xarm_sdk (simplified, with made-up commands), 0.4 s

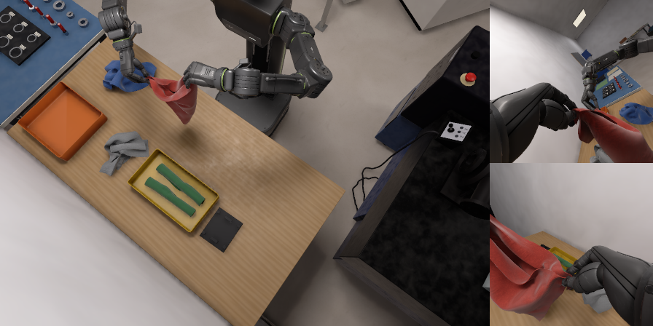R 580 -91 1170, -14 55 -82, 97 25 0, 0, tips 15 35 105, 19 46 107, 4 34 103, -11 38 102, -23 40 92. L 540 92 1286, 15 -55 -82, -21 79 -57, 0, tips 13 -45 101, 19 -50 107, 4 -34 100, -11 -39 102, -23 -40 92. Base. Camera 877 506 2095, -24 -16 -96, -55 84 0
right.set_servo_cartesian([580.1, -90.6, 1169.8, -180.0, -35.0, 104.6])
right.set_gripper_position(0)
right.move_thumb(15.0, 35.5, 104.6)
right.move_index(18.8, 45.7, 106.6)
right.move_middle(3.8, 34.2, 103.3)
right.move_ring(-10.5, 38.0, 102.1)
right.move_little(-23.3, 40.1, 92.2)
left.set_servo_cartesian([540.2, 91.7, 1286.3, -145.1, -0.1, -165.0])
left.set_gripper_position(0)
left.move_thumb(12.7, -44.7, 100.6)
left.move_index(19.2, -50.3, 106.8)
left.move_middle(4.3, -33.8, 99.5)
left.move_ring(-10.7, -38.7, 102.0)
left.move_little(-22.9, -40.1, 91.8)
base.move(0.0, 0.0, 0.0)

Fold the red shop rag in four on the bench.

right.set_servo_cartesian([580.2, -90.7, 1169.9, -180.0, -35.0, 104.6])
right.set_gripper_position(414)
right.move_thumb(12.5, 10.6, 104.6)
right.move_index(17.4, 66.3, 105.2)
right.move_middle(3.5, 64.6, 106.0)
right.move_ring(-11.3, 62.5, 102.8)
right.move_little(-23.7, 66.1, 92.4)
left.set_servo_cartesian([540.0, 91.7, 1286.3, -145.1, -0.1, -165.1])
left.move_thumb(17.7, -69.9, 82.7)
left.move_index(15.9, -23.5, 94.2)
left.move_middle(3.8, -34.7, 100.5)
left.move_ring(-10.7, -39.1, 102.0)
base.move(0.1, 0.1, 0.0)
